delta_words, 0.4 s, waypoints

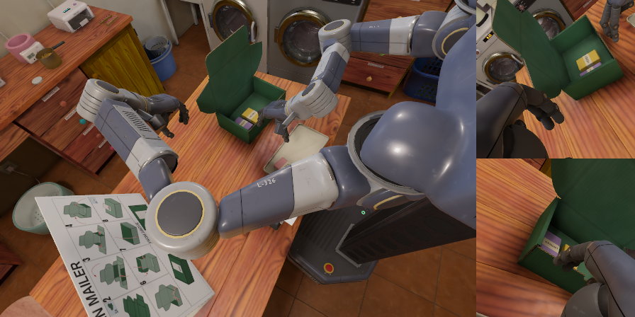R 55 618 450, 0 100 0, -72 0 70, 95, tips 15 -8 124, 24 102 125, 7 102 125, -10 40 66, -21 39 60. L -229 506 401, -2 100 1, -50 0 -87, 41, tips 15 -19 124, 24 -75 125, 6 -75 125, -10 -40 66, -21 -39 60. Base. Camera 1550, -9 87 49, 99 10 0

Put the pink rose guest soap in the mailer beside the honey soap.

R right 43 down 59 near 93 cw 3 close 1t500500500m500500500r500500500l500500500 L right 0 close 1t500500500i500500500m500501500r500500500l500500500
